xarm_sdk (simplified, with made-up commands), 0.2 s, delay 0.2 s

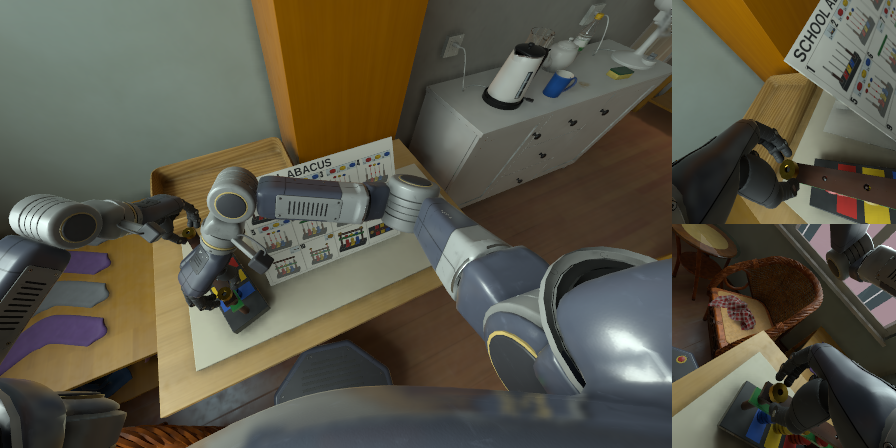R 295 181 193, 0 0 -100, -50 87 0, 29, tips 15 24 124, 24 69 126, 6 68 125, -10 40 66, -22 39 59. L 460 270 193, 0 0 -100, -91 41 0, 29, tips 15 -25 125, 23 -69 125, 7 -68 125, -10 -41 65, -21 -39 59. Base. Head -11 57. Camera 102 -12 689, 53 -11 -84, -20 -98 0
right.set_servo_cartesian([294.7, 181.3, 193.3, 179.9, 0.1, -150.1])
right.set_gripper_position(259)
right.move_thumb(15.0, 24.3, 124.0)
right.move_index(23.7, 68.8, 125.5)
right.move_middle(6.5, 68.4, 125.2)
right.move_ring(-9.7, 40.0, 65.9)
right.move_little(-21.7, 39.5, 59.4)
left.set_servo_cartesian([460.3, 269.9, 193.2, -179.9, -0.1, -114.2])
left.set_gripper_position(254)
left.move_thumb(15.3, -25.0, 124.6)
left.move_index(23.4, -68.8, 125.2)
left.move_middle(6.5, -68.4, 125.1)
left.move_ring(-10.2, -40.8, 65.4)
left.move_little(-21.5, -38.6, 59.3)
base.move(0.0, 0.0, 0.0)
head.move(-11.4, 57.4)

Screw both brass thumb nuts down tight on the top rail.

right.set_servo_cartesian([294.4, 180.8, 190.5, 180.0, 0.0, -164.0])
right.set_gripper_position(199)
right.move_thumb(15.0, 24.9, 123.9)
right.move_index(23.4, 63.0, 125.4)
right.move_middle(6.4, 62.9, 125.1)
right.move_ring(-10.7, 39.9, 65.9)
right.move_little(-21.3, 39.5, 58.8)
left.set_servo_cartesian([459.4, 269.3, 190.8, -180.2, 0.2, -128.2])
left.set_gripper_position(195)
left.move_thumb(15.2, -26.0, 123.6)
left.move_index(23.3, -63.9, 125.1)
left.move_middle(6.5, -62.4, 125.1)
left.move_ring(-10.3, -40.9, 64.9)
left.move_little(-20.7, -38.7, 58.6)
base.move(0.0, -0.1, 0.0)
head.move(-11.6, 57.4)
